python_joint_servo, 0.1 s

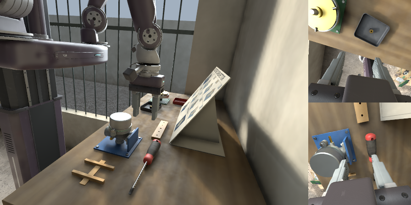R joints -18 33 31 95 0 20 -72, 419 -75 131, 1 0 -100, 100 -1 1, 50. L joints 31 16 30 122 -1 12 -22, 293 329 182, 0 0 -100, 14 -99 0, 60. Torso joints 852. Base. Camera 558 -514 325, -24 92 -32, 96 28 9
right.servo_j([-0.306, 0.583, 0.539, 1.663, -0.002, 0.346, -1.255])
right.gripper.move(0.050)
left.servo_j([0.540, 0.276, 0.530, 2.131, -0.010, 0.206, -0.385])
left.gripper.move(0.060)
torso.move(0.852)
base.move(0.000, 0.000, 0.000)

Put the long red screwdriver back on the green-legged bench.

right.servo_j([-0.306, 0.580, 0.540, 1.667, 0.001, 0.349, -1.258])
left.servo_j([0.539, 0.276, 0.530, 2.130, -0.010, 0.206, -0.384])
